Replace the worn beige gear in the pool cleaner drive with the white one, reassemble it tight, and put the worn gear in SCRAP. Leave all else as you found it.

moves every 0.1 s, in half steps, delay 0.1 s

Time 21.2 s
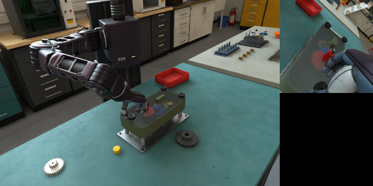C531 R488601387500600500580500560043t519507604i520563605m505563605r492534555l482533550e420552409

R469500451t491510500
R437498461t498504500e476502504
R450498498t502500500
R474498530
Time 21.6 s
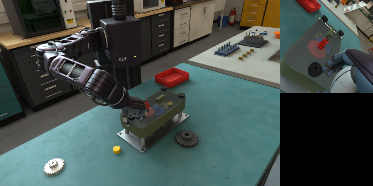C531 R483601380501600500580499560036t510516604i518567605m505563605r492534555l482533550e419552409

R479500541
R469498540i502493500
R461498532t501500500i502491500
R486500536i501492499m501493499
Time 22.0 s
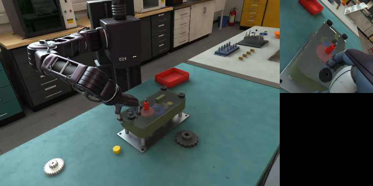C531 R478601387500600500580500560040t512515604i519564605m505572606r492534555l482533550e410552412

R537500550i501499500m501489499e503492501
R565500545i500502500m500492499e530486491
R553498510m500499500
R529500478
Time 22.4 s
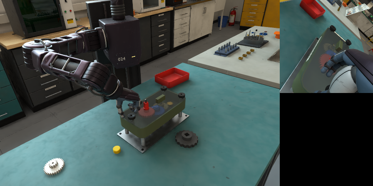C531 R486601393500600500580500560034t514515604i520563605m506561605r492534555l482533550e413550411

R518500466m500502500
R525500466t493500500
R537500470t490501500m500501500
R520500465t489506499
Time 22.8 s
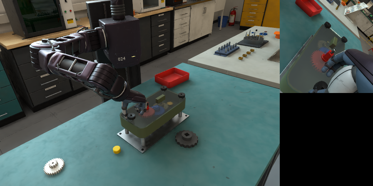C531 R488601387500600500580500560043t519508605i520564605m506563605r492534555l482533550e420552409

R469500451t492510499
R437498461t498504500
R449498496t502501500e462496509
R474498530
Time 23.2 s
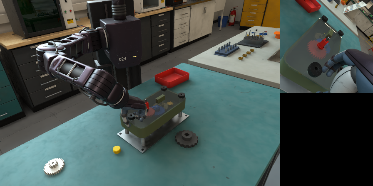C531 R483601379501600500580499560036t509516604i520566605m506564605r492534555l482533550e418553409

R481498542t503499500i501496500
R469500540i502493500
R461500532i502491499
R486502536i501493499m501493499
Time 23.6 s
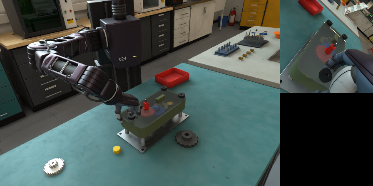C531 R478601387500600500580500560040t513515604i520564605m505572606r492534555l482533550e410552411

R536500553i500499500m501489499e503490501
R564498544i500502501m500492499
R553498510m500499500
R527500476i500501500
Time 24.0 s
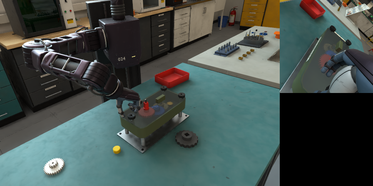C531 R485601393500600500580500560034t513515604i520563606m506561605r492534555l482533550e413551411

R518500466m500502500
R525500466t493500500
R538500471t490501500
R540500480t489506500
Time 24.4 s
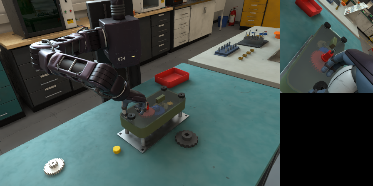C531 R488601387500600501580500560043t519508605i520563605m506563605r492534555l482533550e420552409

Rt491510499
Rt498505500
Rt502501500
hold
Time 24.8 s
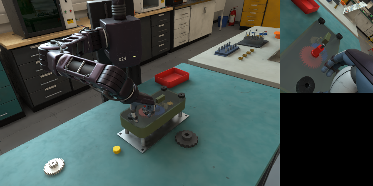C531 R493601386500600500580500560034t509516604i520563605m506563605r492534555l482533550e423552408

hold
Rt501499500
R482500488
R446498460e483498504
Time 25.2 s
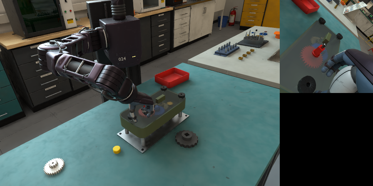C531 R492601385500600500580500560035t512515604i520563605m506563605r492534555l482533550e423553408

R432498461
R453498496
R477500530
R478500542
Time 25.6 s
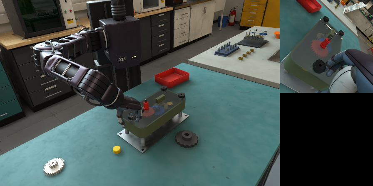C531 R483601380501600500580499560038t512515604i518567605m506563605r492534555l482533550e417552410

R468498541i502493500
R461500532i501491499m500499500
R486500536i500493499m501492499
R538502552i500499500m500489499e504492499
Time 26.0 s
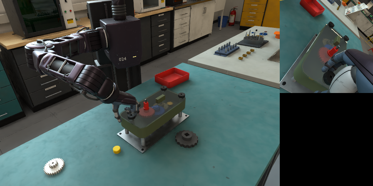C531 R477601387500600500580500560039t512515604i520562605m505571606r492534555l482533550e408552412

R565500545i500502501m500492499e530486491
R551498511m500499500e538492488
R527498476i500501500m500502500e534506489
R520498465e532510490
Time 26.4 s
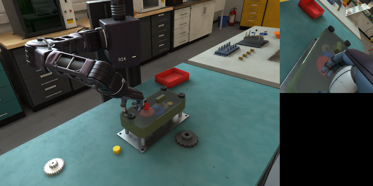C531 R486601393499600500580500560035t516515605i520563606m505562605r492534555l482533550e414551410

R528500466e539504490
R538500471t490502500
R518500466t489508499
R467500452t492510499
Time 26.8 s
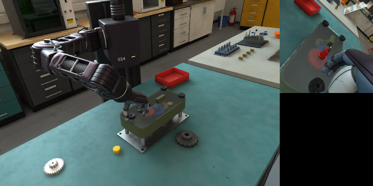C531 R491601386500600501580500560041t513510605i520563605m505564605r492534555l482533550e422552408

R437498461t499504500
R449498496t503500500
R476498529
R479498541e459492511
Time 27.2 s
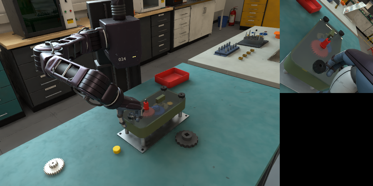C531 R483601381501600500580499560038t512516604i518569606m505564605r492534555l482533550e417553409

R469498540i503493500e457488515
R461500532i502491499e457494515
R486500536i500492499m501492499
R536500553i500499500m501489498
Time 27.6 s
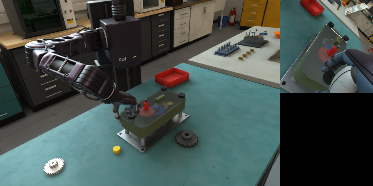C531 R477600387500600500580500560039t512515604i521562605m505572606r492534555l482533550e409551412

R565500545i499502500m500491498
R551500511m500499500
R527500476
R518500466m500503501
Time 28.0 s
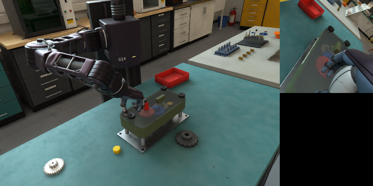C531 R486601392500600500580500560034t518516604i520563605m505562605r492534555l482533550e414552410

R528498466t494499500e544496489
R538500471t490501500m500501500
R518500466t491507500
R466498453t496508500
